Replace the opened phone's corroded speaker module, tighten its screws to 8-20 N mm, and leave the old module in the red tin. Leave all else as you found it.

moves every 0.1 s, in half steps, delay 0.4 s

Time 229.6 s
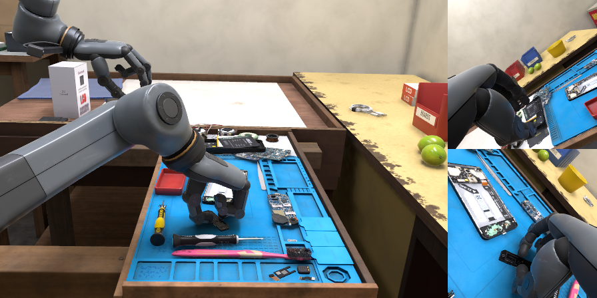C521 R503585395500600500594500535004t517530608i525557610m506544568r487540560e420550320 L457545459547588505412548491028t517476624i526431625m506431625r487460567e350464490

R485492494500554500500
R482498494500564500500m500501499r500501499e495512532
R482500494500566500500e497508538
R484500492499568498500
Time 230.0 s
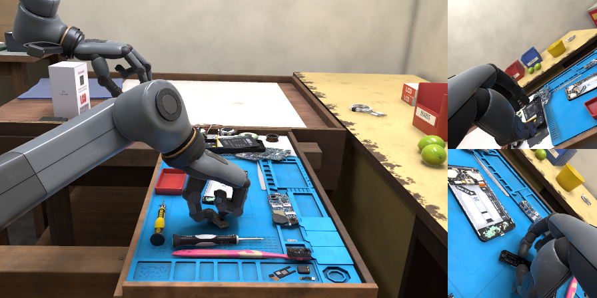C521 R502583394500600500596500529004t517530608i525557610m506544565r487541558e420551321 L457545459547588505412548491028t517476624i526431625m506431625r487460567e350464490

R484500492498568501500
R482500494498566501500
R482498494500566500500
R484500492500566500500
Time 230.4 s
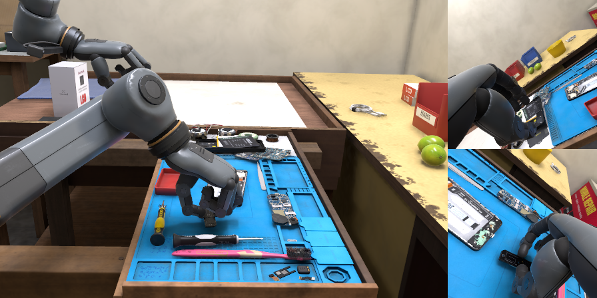C521 R499582393500600501598500482004t517530608i525557610m506545564r486542557e418553329 L457545459547588505412548491028t517476624i526431625m506431625r487460567e350464490

R485500494498564501500
R488506494498548501500
R492510496498528501500
R496512498498514501500
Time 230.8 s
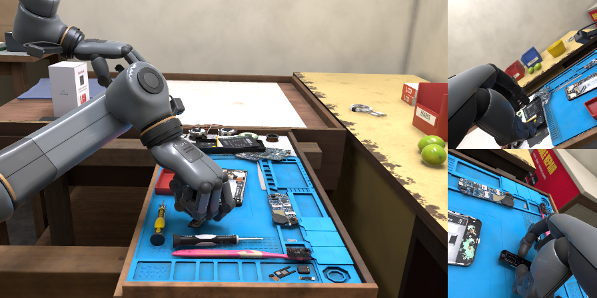C521 R495582391500600501578500437005t517530608i525557610m506545564r486542556e417553341 L457545459547588505412548491028t517476624i526431625m506431625r487460567e350464490

R500512500
R500508500
hold
hold
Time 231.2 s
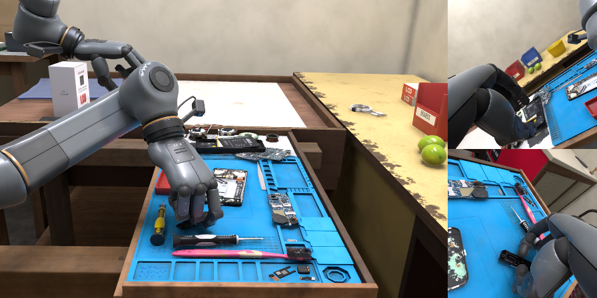C521 R493584390500600500555500417005t517530608i525557610m506545564r486542556e417552348 L457545459547588505412548491028t517476624i526431625m506431625r487460567e350464490

hold
R500500500t501508497i499492496
Rt501503499i500497499
Rt500499500i500501500
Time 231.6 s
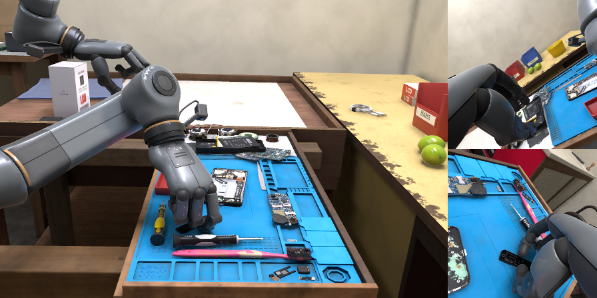C521 R493585390499600500555500416005t517530608i525557610m506545564r486542556e417552348 L457545459547588505412548491028t517476624i526431625m506431625r487460567e350464490

Rt500498500i500502500
Rt500497500i500503500
Rt500495500i501507500m500499503r500499502
Rt500494500i501509500m500499507r500499505
Rt500497499i501507499m500498507r500499505
Rm500500506r500499506
Rt500501500m500500505r500499505
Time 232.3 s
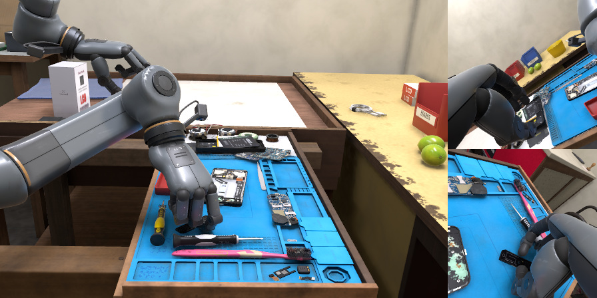C521 R493585390499600500555500416009t517527608i525561610m506545564r486542557e417552348 L457545459547588505412548491028t517476624i526431625m506431625r487460567e350464490

Rr500499504
Rr500500503
hold
Rr500500501
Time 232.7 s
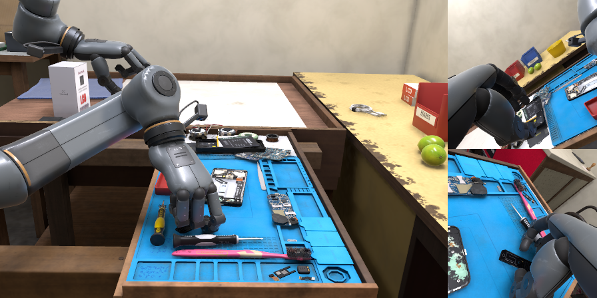C521 R493585390499600500555500416015t517524607i526567609m506543572r487541564e417552348 L457545459547588505412548491028t517476624i526431625m506431625r487460567e350464490

hold
R499496498 Lt500496500i500504500m500503500
R499484498e507496492 Lt500494500i499506500m500505500
R501470502502494499500 Lt500494500i499506500m500505500
R506464508500472497500 Lt500494500i499507500m500505500
R508466517501450494500 Lt500494500i499507500m500505500
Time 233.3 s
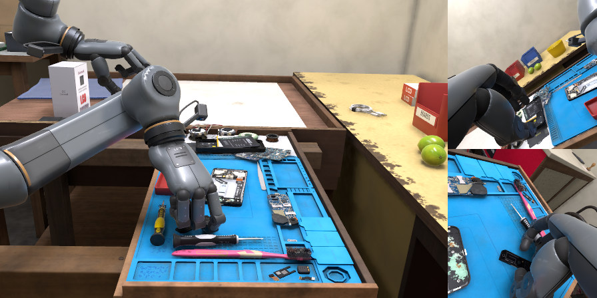C521 R493585390499600500555500416014t517525608i526568609m506543574r487540567e417552348 L457545459547588505412548491028t517476624i526431625m506431625r487460567e350464490

R511474520499434493500 Lt500494500i499507500m500505500
R513480523499426493500 L503500498t500494500i499507500m500506500
R513486523501424494500e504500438 L517508489494496505500t500494500i499507500m500506500
R514488524502426493500e506496439 L535516477486492511500t500494499m500506499
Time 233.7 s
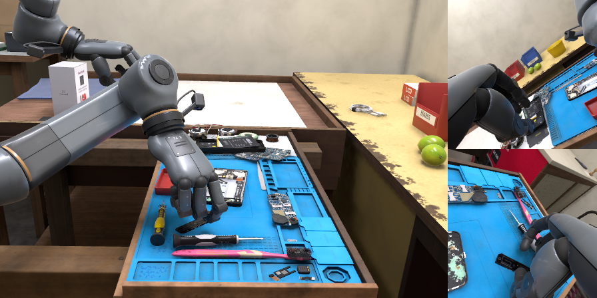C521 R494579392501600500566500425014t517525608i526568609m506543574r487540567e418552343 L457545459547588505412548491014t517469624i525438625m506437625r487460567e350464490

R516490523501426494500 L554524465480490516500i500503499m500506500
R516492523499424496500 L566528458475488520500t500495498i500504498m500502499r500500499
R516496523500426497500 L572532456469486522500t501490497i500506497m500503498r500500497
R515500522500430500500 L575532453469484522500t501495499i500501499m500500499e579520435
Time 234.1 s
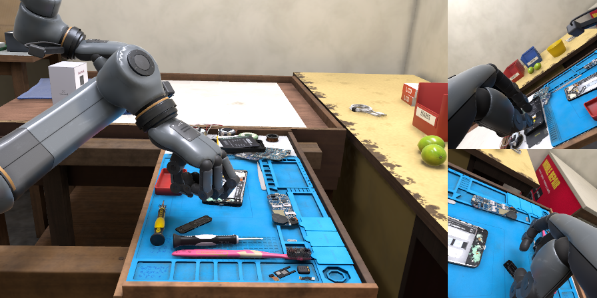C521 R496575397505600502595496469014t517525608i526568609m506543574r487540567e419552331 L460546458545589503412545488000t517462624i524446626m506444625r487460567e355464487

R516502523498428501500 L581534451469482522500t501494499r500500497e569558461
R517506525496426501500 L584536449466482524500t501495499r500500497
R518510526494426502500 L582538453465482523500t501496499i500499500r500500499
R517510525495426504500 L579536455466484522500
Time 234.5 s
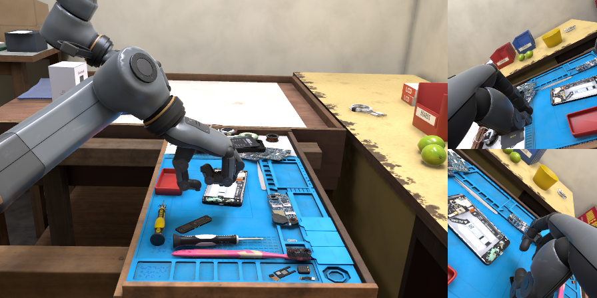C521 R500574402506600504597493524014t517525608i526568609m506543574r487540567e421549323 L474553448531594488408527472000t516460624i524450624m506448623r487459565e372466474

R517508525495424504500 L567536459471486521500t501497499i500499500r500500502
R517508525495426504500 L554534465475488517500
R509504518497450502500 L537532476483492511500
R502500509500480500500 L521528488489494506500
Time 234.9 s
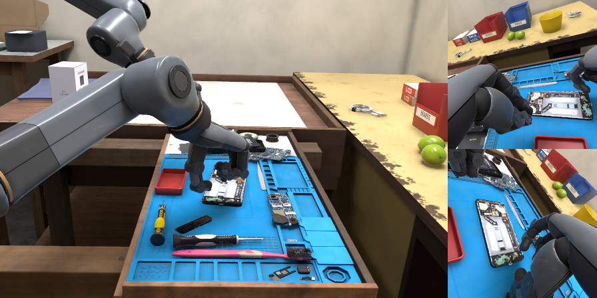C521 R503575407502600502570497571014t517525608i526568609m506543574r487540567e427541324 L491561437517593468410502456000t516460624i524450625m506448624r487459562e385488468

L512524493494496502500
R499498498 L508524494496498501500
L503528498t501496498
L502530499
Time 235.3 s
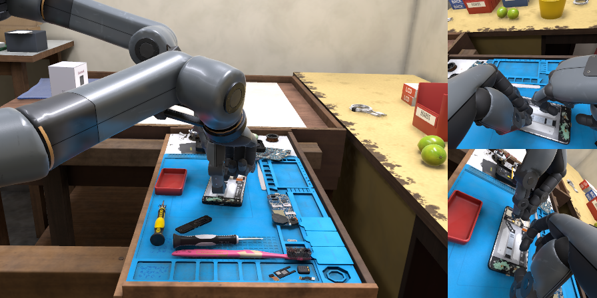C521 R506577411500600500534500594014t517525608i526568609m506543574r487540567e431534332 L502568430509589455414484451000t516461624i524450625m506448624r487459564e391504457

L500528500
L500526500t500495499m500501500r500500499
L500526500r500500498
L500526500
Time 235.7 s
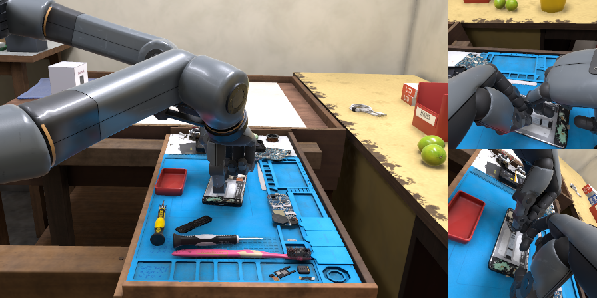C521 R506577411500600500534500594014t517525608i526568609m506543574r487540567e431534332 L503573428509587452415482451000t516460624i524450625m506448624r487459564e391510453

L497520500
Lt501496499i500498500
Lt501496498
hold
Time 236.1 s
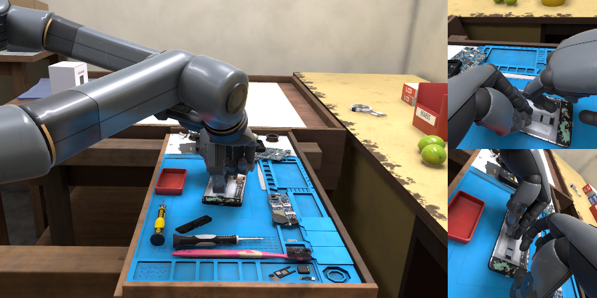C521 R505577411500600500534500594014t517525608i526568609m506543574r487540567e431534332 L503578428510587452415482450000t515461624i524450625m506450622r487459563e391514450

Lt501495498i500499499
Li500499500
R503502500 Lr500499499
R504504502 Li500498500
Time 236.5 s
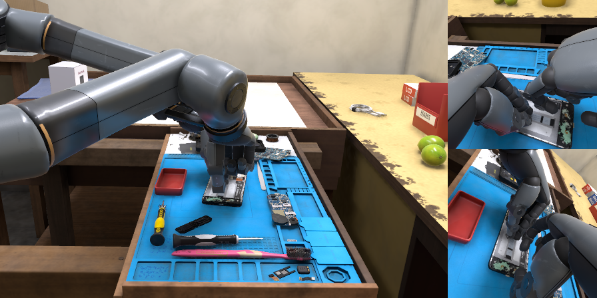C521 R505577411500600500534500594014t517525608i526568609m506543574r487540567e431534332 L504578428510587452415483450000t516461624i524450625m506452621r487459562e392514450

Li500498500
Li500498500
Li500498500
Li500498500
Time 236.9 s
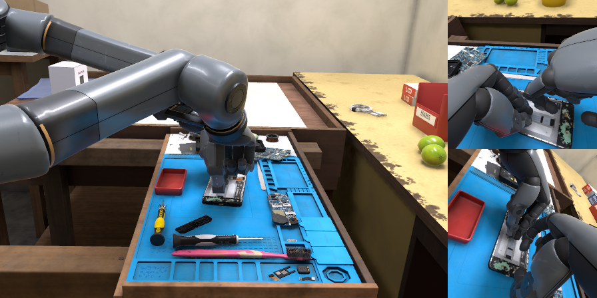C521 R506577411500600500534500594014t517525608i526568609m506543574r487540567e431534332 L504578428510587452415483450000t516461623i524451624m506452621r487459562e392514450

Li500498500
Li500498500
R503504500 Li500498500
R500516500 Li500498500
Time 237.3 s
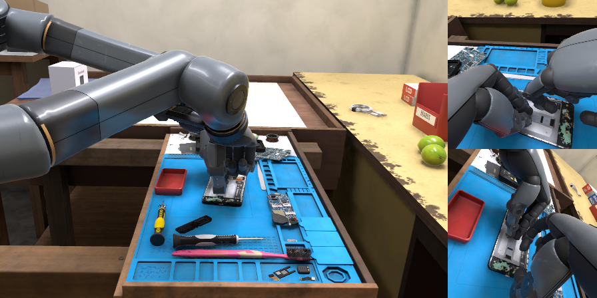C521 R506577411500600500534500594014t517525608i526568609m506543574r487540567e431534332 L504578428510587452415483450000t516461623i524451625m506452621r487458561e392514450

R500528500 Li500498500
R500530500 Li500498500
R500526500 Li500498500
R500524500 Li500498500
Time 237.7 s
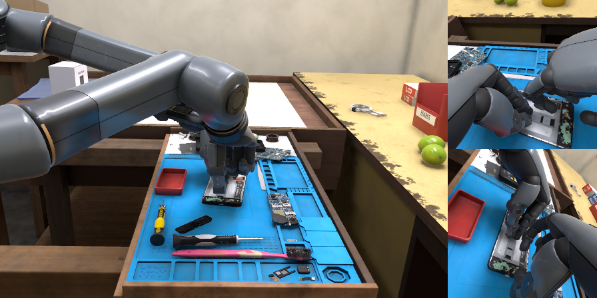C521 R506577411500600500534500594014t517525608i526568609m506543574r487540567e431535332 L504578428510587452415483450000t516461623i524451625m506452621r487458561e392514450

R501520502500498500500 Li500498500
Li500498500
R501504502 Lt500496499i500498500
Li500498500
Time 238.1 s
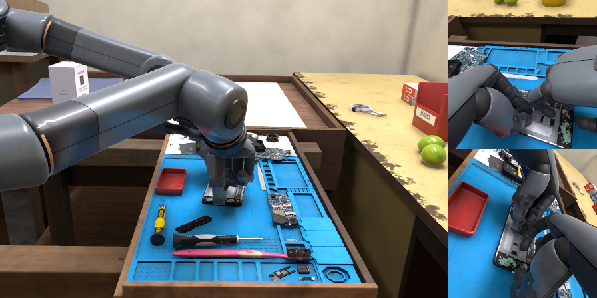C521 R505583411500600500534500594014t517525608i526568609m506543574r487540567e430536333 L504578428510587452415483450000t516461623i524451625m506452621r487458561e391514450

Li500498500
Li500498500
Li500498500
R503500500 Li500498500
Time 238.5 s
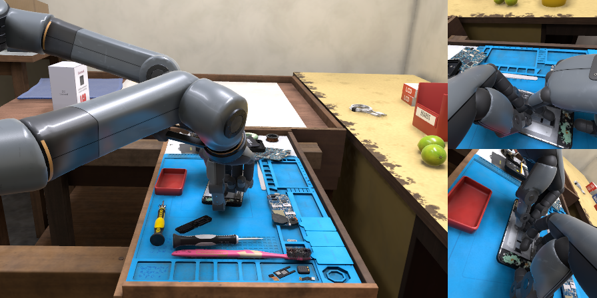C521 R505585411500600501533499594014t517525608i526568609m506543574r487540567e430537333 L503578429510587452415483450000t515461623i524450625m506452621r487458561e391514450

Rt500505500i499495500 Li500498500
Li500498500
Li500498500
Rt500498500i499495500 Li500498500
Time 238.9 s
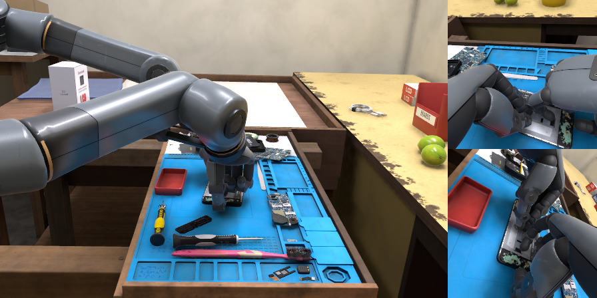C521 R505585411500600501533499594014t517525608i526568609m506543574r487540567e430537333 L503578429510587452415483450000t515461623i524450625m506452621r487458561e391514450

Ri499495500 Li500498500
Ri499495500 Li500498500
R501502502i499495500 Li500498500
Ri499495500 Li500498500
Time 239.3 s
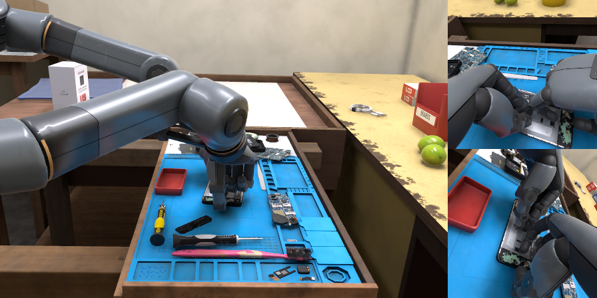C521 R505585411500600500533500594009t517528608i525563609m506543574r487540567e430536333 L503578429510587453415483450000t515461623i524450625m506452621r487458561e391514450

Rt501502499i500498499 Li500498500
Rt501508497i499494495m500500498r500500498 Li500498500
Rt502515494i499489491m500500497r500500497 Lt501495499i500498500
Rt502515494i499487491 Li500498500
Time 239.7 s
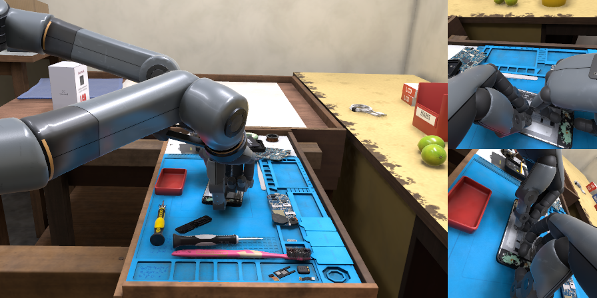C521 R505585411500600500533500594008t517525608i525557609m506543574r487540567e430536333 L503578429510587452415483450000t515461623i524451625m506452621r487458561e391514450

Rt502515493i499484489m500500497r500500497 Li500498500
Rt503517492i499482488m500500497r500500497
Rm500500497 Lt500495498
Rm500500497r500500497
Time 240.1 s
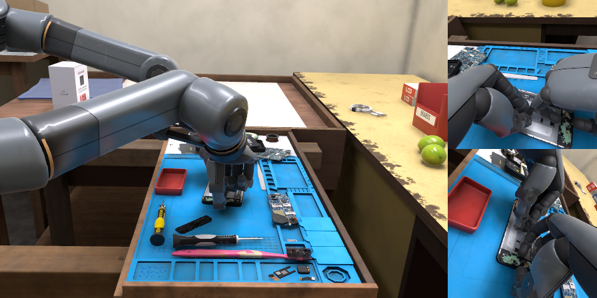C521 R505584411500600500533500594007t517528608i525558610m506543572r487540565e430536333 L503578429510587453415483450000t515461624i524451625m506452621r487458561e391514450

Rm500500497
Li500498500
Rm500500497r500501497 Li500498500
Li500498500
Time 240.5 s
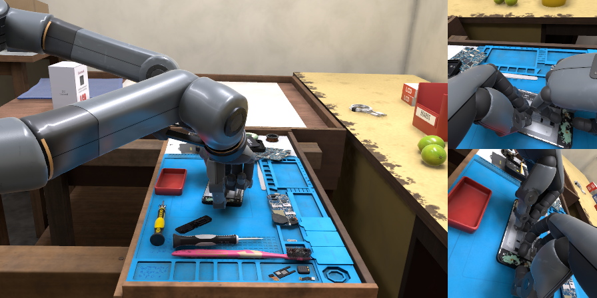C521 R505584411500600500533500594006t517528608i525558610m506544569r487540561e430536333 L503578429510587453415483450000t515461623i524451625m506452621r487458561e391514450

Li500498500
Rm500501499r500501499 Li500498500
L496518498i500498500
R501500502 L496522498i500498500
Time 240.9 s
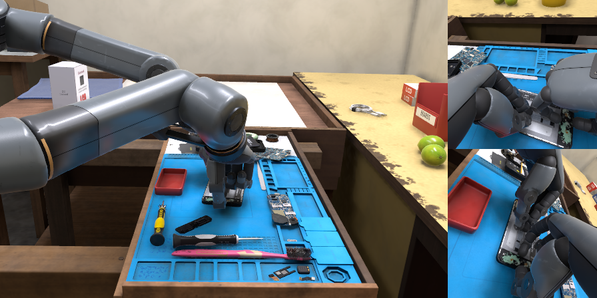C521 R505584411500600500533500594006t517528608i525558610m506544565r487541558e430536333 L503578429510587453415483450000t515461623i524451625m506452621r487458561e391514450

R502496503 L496524498500500503500i500498500
R504494502 Li500498500m500496503
R502492503 Li500498500
R501488502 Lt501495499i500498500
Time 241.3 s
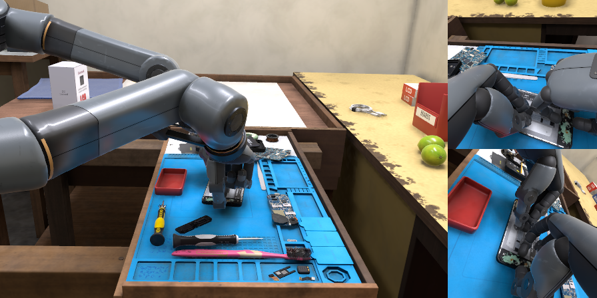C521 R505584411500600500533500594007t517528608i525558610m506544564r487542557e430536333 L503578429510587452415483450000t515461623i524451625m506452621r487458561e391514450

R503488500 Li500498500
R503492500t504520490i499482488r500501500 Li500498500
R503498500t504517492i499484491m500501499r500501499
R503498500t503513494i499488494
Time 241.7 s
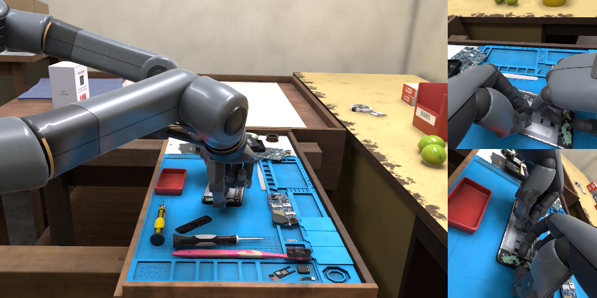C521 R505584411500600500533500594006t516528609i525556609m506544564r487542557e430536333 L504578429510587453415483450000t515461623i524451624m506453620r487458561e392515450

R500496500t503511495i499491495
R500494500
R503492500
R503490500
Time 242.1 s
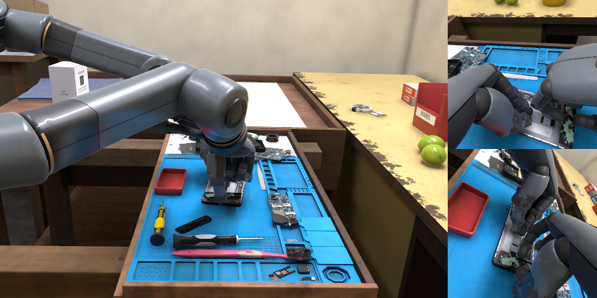C521 R506581411500600500533499594005t516528609i525555610m506545563r486543556e431535333 L504578429510587453415483450000t516461624i524451624m506453620r487458561e392515450

R503492500
hold
Lt501496498
hold
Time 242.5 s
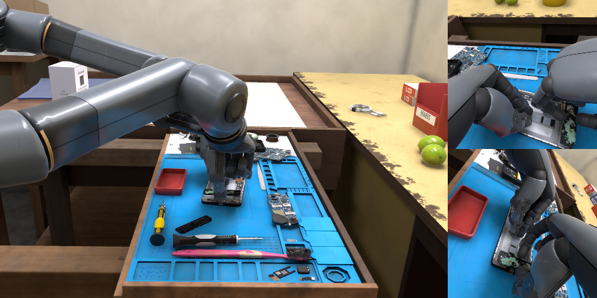C521 R505579411500600500533500594005t516528609i525555610m506545563r486543556e431535332 L504578429510587453415483450000t516461624i524451624m506453620r487458561e392515450

R501502502
R503502498 L496520498i500498500
R510502487 L496514498i500498500
R516506475 L494506499i500498500
R521512463 L493494501i500498500
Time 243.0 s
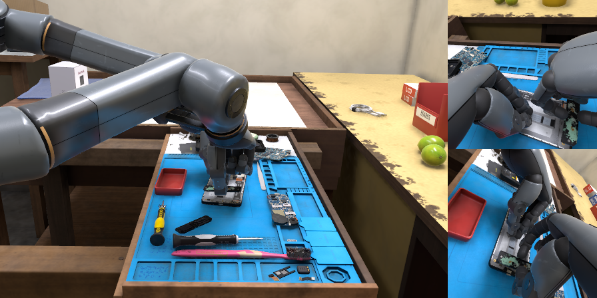C521 R505578411500600500533500594005t516528609i525555610m506545563r486543556e431535332 L504578429510587453415483450000t516462623i524451624m506453620r487458561e392515450

R522516457 L493482501i500498500
R519518462 L492468503500500500500i500498500
R512518473 L489460506502500499500i500498500
R506516485 L483462511503502498500i500498500
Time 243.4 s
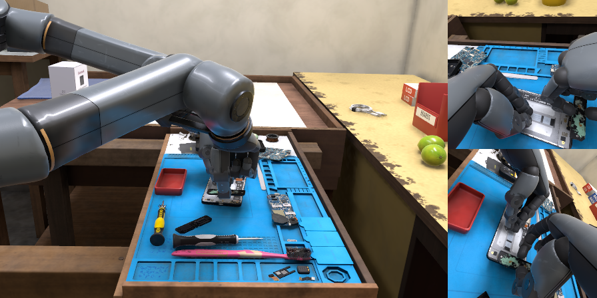C521 R508579406500600500533500594005t516528609i525555610m506545563r486543556e431534330 L503578429509588453415482450000t516462623i524451624m506451622r487458561e391513451

R505514493 L475466517509504495500i500497500
R502514499 L461466525514506492500t500500499i500495500m500498500r500501502
R500512500 L446464535518508488500t500504500i501491501m500495501r500501504
L434462542523510487500t500509500i501489500m500491501r500501505e459398551
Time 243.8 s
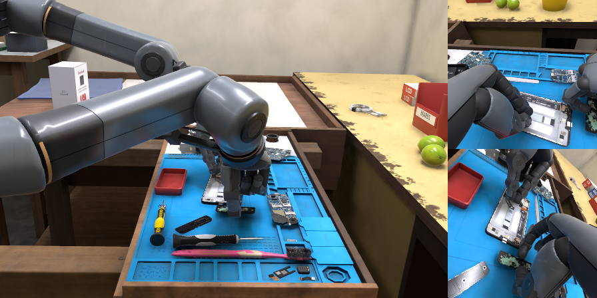C521 R511583400500600500533500594005t516528609i525555610m506545563r486543556e431535329 L501571430510588454415483450000t516461623i524451624m506449624r487458561e390505459

Rt503513494i499490494 L425462547527510486500t500507501i501492500m500494501e453388534
Rt504515492i499488492 L422462549529510485500t501507501i501492500m500493500
Rt504517491i499486491 L422462549529512485500
Rt504518490i499484489 L423462551529512485500t501505500i501494500m500494500e437424524
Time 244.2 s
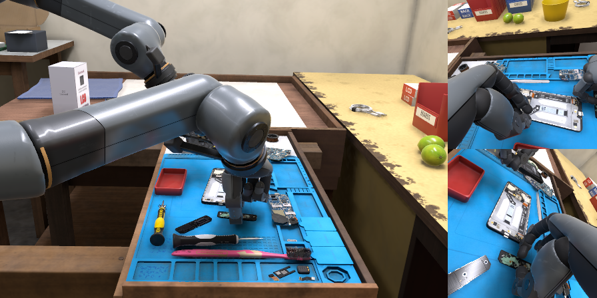C521 R512585400500600500533500594005t516529609i525555610m506545563r486543556e431535330 L490563437516592465411498454004t516465622i524443625m506444624r487460565e383487470

Rt505520489i499483488 L423462551530512484500t500503500e428450541
Ri499482487 L423460551530510484500t500504500i500496500m500495500
Rt505521489i499482488 L427462550529510485500t500503500i500497500m500496500
L432466546527510486500t500504500i500496500m500495500
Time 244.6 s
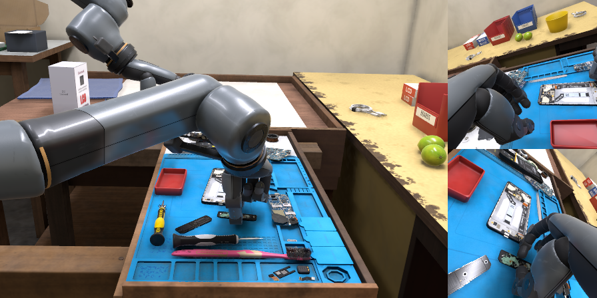C521 R512585400500600501533499594005t516529609i525555610m506545563r486543556e431535330 L473555449526595483409518462019t516471623i525435625m506437624r487460566e371466475

L441470542523508487500
L454476532520506489500t500503500i500497500m500497500
L467484523515504493500
L486492511
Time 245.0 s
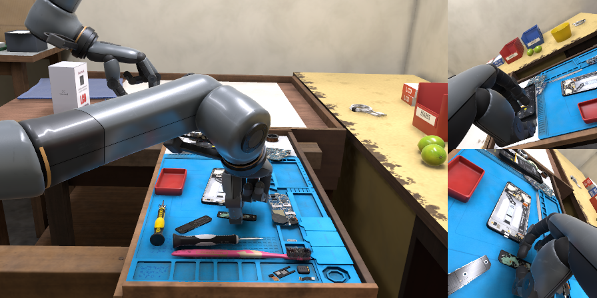C521 R512585400500600501533499594005t516529609i525555610m506545563r486543556e431535330 L458547459537593501410536475028t516475623i526431625m506431625r487460566e353460485

L497498502
hold
hold
hold
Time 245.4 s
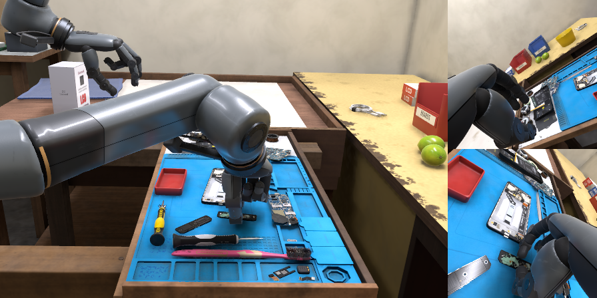C521 R512585400500600501533500594005t516529609i525555610m506545563r486543556e431535330 L450543465543590509412543482033t516478623i526428625m506428625r487460566e344460490

hold
hold
R500502500t504516492i499486491
Rt501506497i499495497
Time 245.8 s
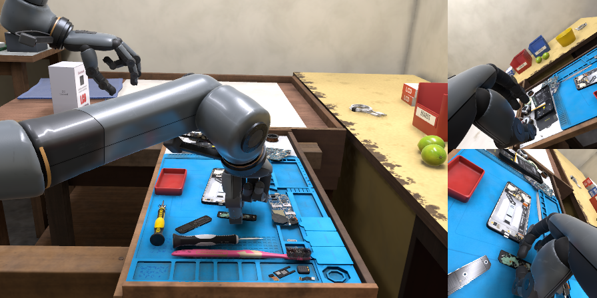C521 R512585400500600501533500594005t516529609i525555610m506545563r486543556e431535330 L450543465542590509412543482033t516478623i526428625m506428625r487460566e344460490

Rt500499500i500501500
Rt500498500
Rt500497500i500503500
Rt500497500i500504500
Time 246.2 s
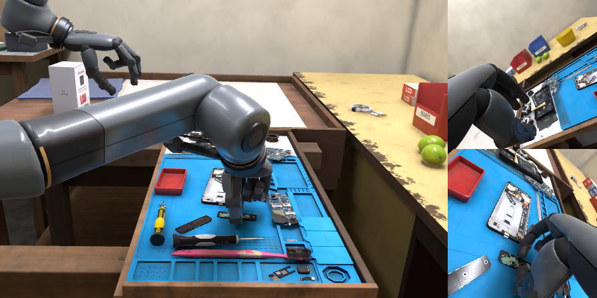C521 R512585400500600500533500594005t516529609i525555610m506545563r486543556e431535330 L450543465542590509412543482033t516478623i526428625m506428625r487460566e344460490

Rt500495500i501509500m500499502r500499502
Rt501494499i502515499m500499506r500499505
Rt501497499i501515499m500498507r500499505
Rt501501499i501512499m500499507r500499505
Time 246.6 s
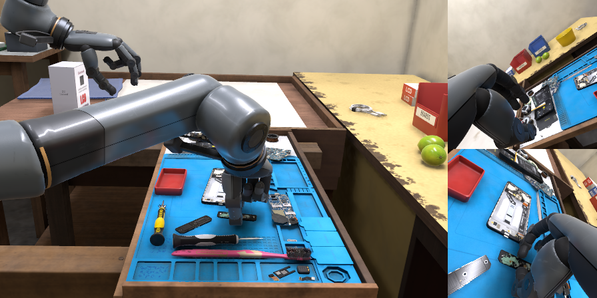C521 R512585400500600500533500594008t516526609i525556609m506545563r486543556e431535329 L450543465542590509412543482033t516478623i526428625m506428625r487460566e344460490

Rt501504500m500500506r500499505
Rr500499505
R498500501i500501501m500500503r500499504
Ri500499502
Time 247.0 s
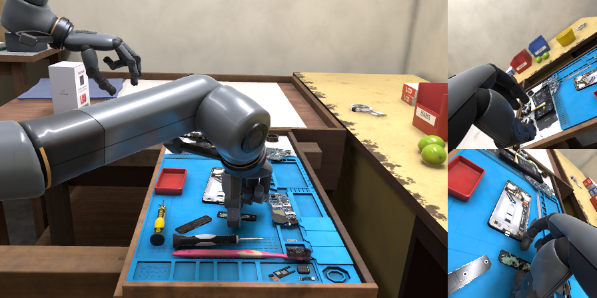C521 R512585400500600500533500594019t517522608i526571608m506543570r487542561e431535329 L450543465542590509412543482033t516478623i526428625m506428625r487460566e344460490

Ri500498502m500500501
Ri500497501
Ri500497501
Ri500497500
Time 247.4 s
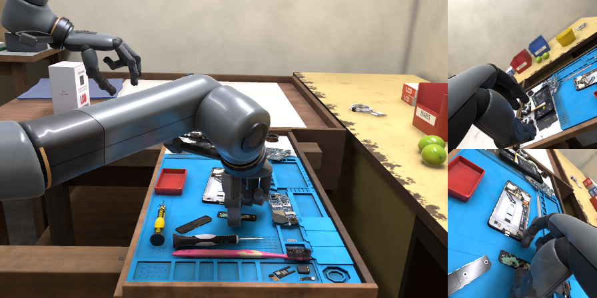C521 R512585400500600501533500594017t517525608i526573609m506543575r487540567e431535329 L450543465542590509412543482033t516478623i526428625m506428625r487460566e344460490

Ri500497500
R500498500
R500486500
R499472498499496498500i500499500
R489464496499484498500
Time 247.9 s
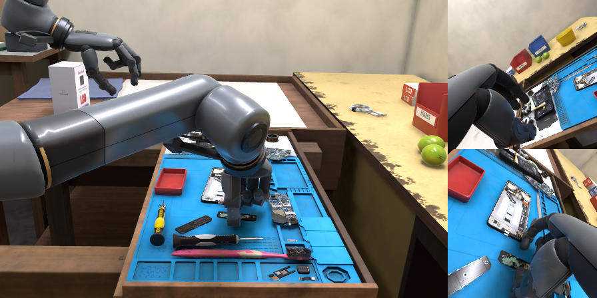C521 R511585400500600500533500594015t517525608i526569609m506544575r487540567e431535329 L450543465542590509412543482033t516478623i526428625m506428625r487460566e344460490

R477466490500468500500
R464474487500450500500
R455486482498436501500i500501500
R451496480498430501500
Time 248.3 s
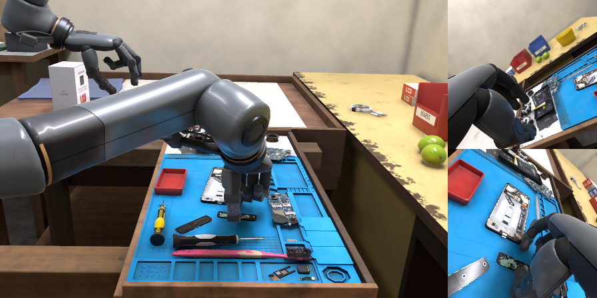C521 R511581400500600500530500595014t517525608i526567609m506544575r487540567e432534328 L450543465542590509412543482033t516478623i526428625m506428625r487460566e344460490

R449502481501430502500
R452506482501432502500
R460508485498442501500
R478506492498466501500
